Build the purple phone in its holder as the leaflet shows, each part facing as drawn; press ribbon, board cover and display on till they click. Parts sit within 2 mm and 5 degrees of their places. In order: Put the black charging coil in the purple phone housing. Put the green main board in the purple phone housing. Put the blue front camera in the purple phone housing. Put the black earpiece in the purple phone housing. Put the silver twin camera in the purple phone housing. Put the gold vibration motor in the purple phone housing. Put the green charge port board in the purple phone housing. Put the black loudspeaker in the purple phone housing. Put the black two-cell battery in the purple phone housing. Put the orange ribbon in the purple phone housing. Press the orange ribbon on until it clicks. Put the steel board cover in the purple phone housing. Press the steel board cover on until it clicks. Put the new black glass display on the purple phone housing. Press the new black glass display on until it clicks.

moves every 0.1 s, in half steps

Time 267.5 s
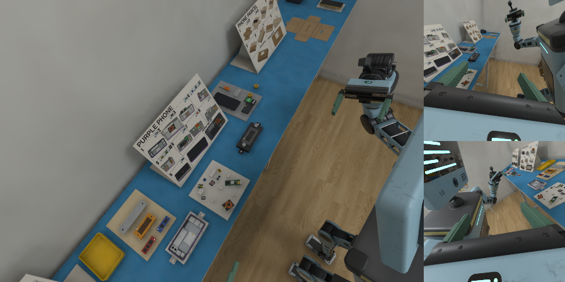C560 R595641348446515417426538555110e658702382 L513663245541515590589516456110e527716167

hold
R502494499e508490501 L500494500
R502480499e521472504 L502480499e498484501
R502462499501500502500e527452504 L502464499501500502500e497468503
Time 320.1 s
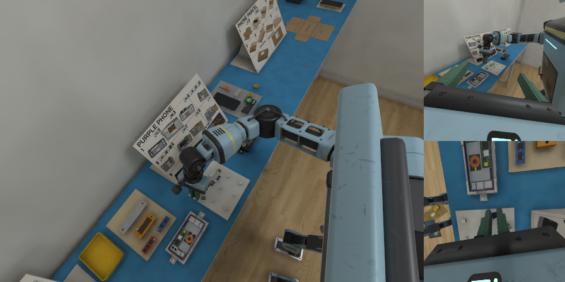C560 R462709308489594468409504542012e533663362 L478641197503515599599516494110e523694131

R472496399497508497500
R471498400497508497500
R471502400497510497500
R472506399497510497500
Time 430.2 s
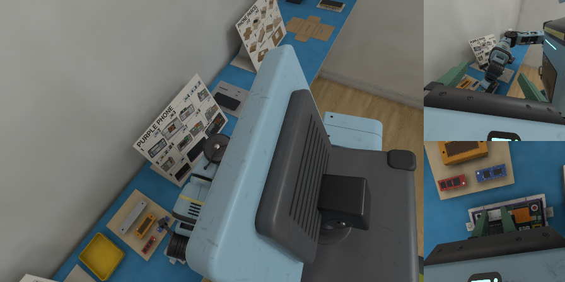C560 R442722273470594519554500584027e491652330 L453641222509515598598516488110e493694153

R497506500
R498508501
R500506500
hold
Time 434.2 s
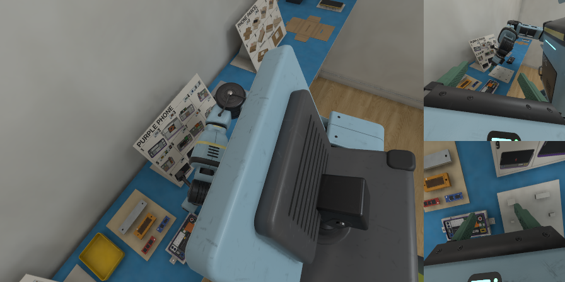C560 R461702309469593519554501584083e503636370 L453641222509515598598516488110e493695153

R555492594e565490584
R554492595e575490586
R557496596e581494578
R557496593
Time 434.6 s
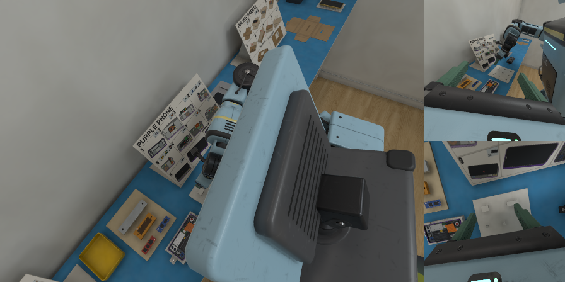C560 R471701327470593519554500584083e519634389 L453641222509515598598516488110e493695153

R559496592
R559502592
R557500590e611502554
R557500590e621502548
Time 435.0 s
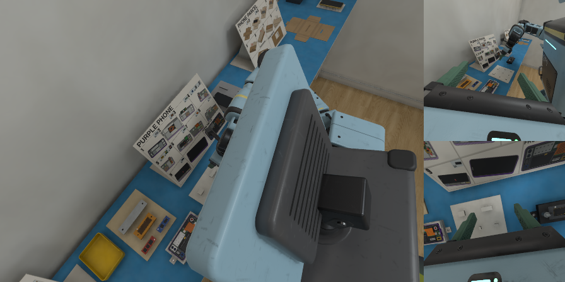C560 R486700350470593519554500584083e543635403 L453641222509515598598516488110e493694153

R557500590e630510539
R559500592e636516529
R560502590e632520514
R557500590e635522504
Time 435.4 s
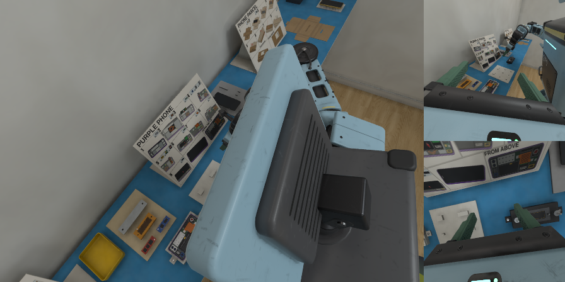C560 R497700367470593519554500584083e572638410 L453641222509515598598516488110e493695153

R554498590
R550500596
R542506600
R529508603
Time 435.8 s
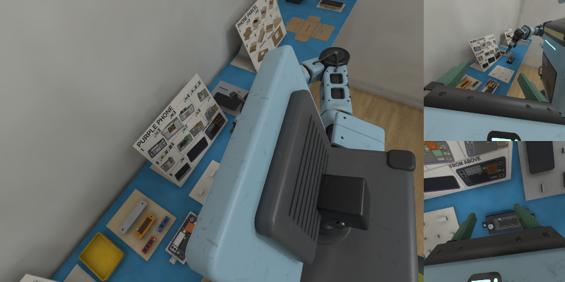C560 R509701390470593519554500584083e597643406 L453641222509515598598516488110e493695153

R515508604501502502500
R500512605
R486514607
R472516605
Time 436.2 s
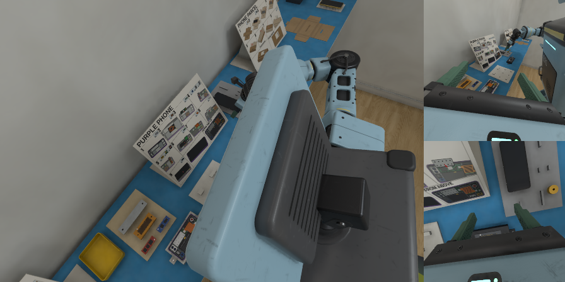C560 R510703413470593520554500584083e603645405 L453641222509515598598516488110e493695153

R461516598
R454518596
R453520595
R455528588e433488516
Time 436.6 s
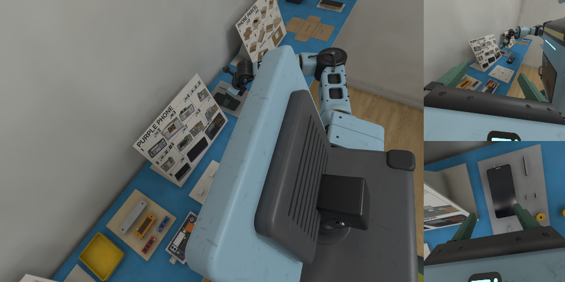C560 R501707434470593520554500584083e592643408 L453641222509515598598516488110e493695153

R461538575
R475546546
R490554516
R496538501
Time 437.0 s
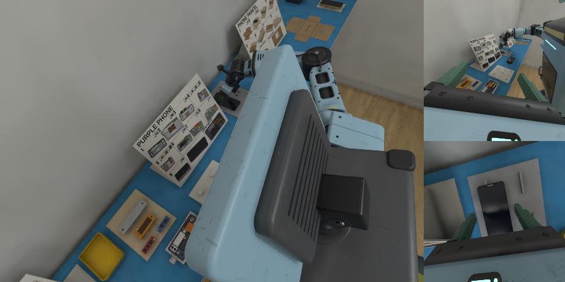C560 R496716445470593520554500584083e582643409 L453641222509515598598516488110e493694153

R499520498
R499508498
hold
hold
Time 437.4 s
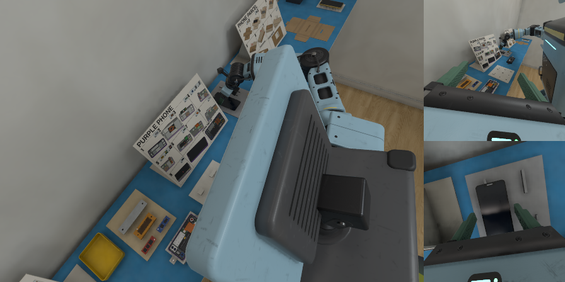C560 R496720444470593520554499584083e581643409 L453641222509515598598516488110e493694153

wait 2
R502510499500500500495
R502522499
R500528500
R500524500
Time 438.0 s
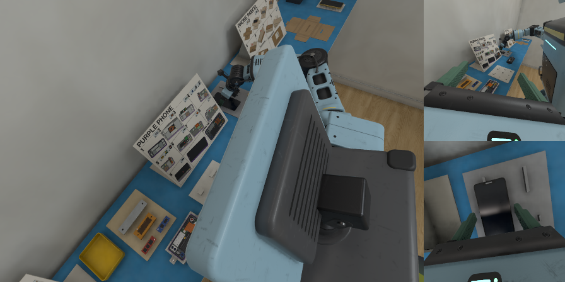C560 R496723444470593520554499584083e580644409 L453641222509515598598516488110e493694153

R500516500
hold
hold
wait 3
R500500500500500500497
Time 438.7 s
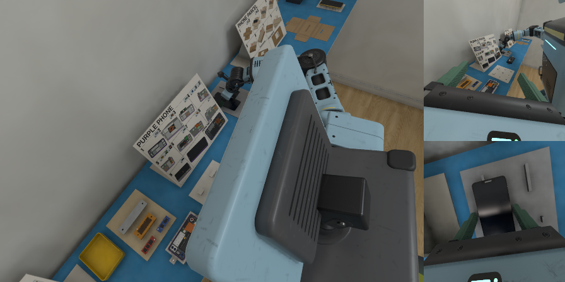C560 R496725444470593520554499584078e580645409 L453641222509515598598516488110e493694153

hold
R500500500500500500497
hold
R500500500500500500497
hold
R500500500500500500497
R500500500500500500497
hold
R500500500500500500497
hold
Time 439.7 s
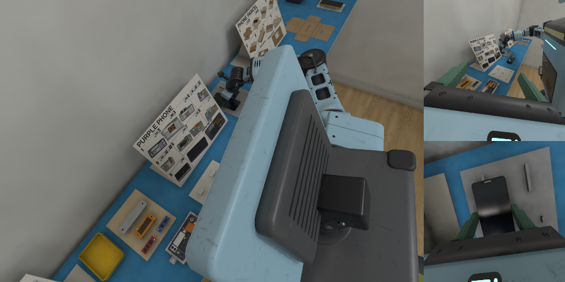C560 R496725444470593520554499584072e580645409 L453641222509515598598516488110e493694153

R500492500
R500476500
R503452497
R506428495500498500500
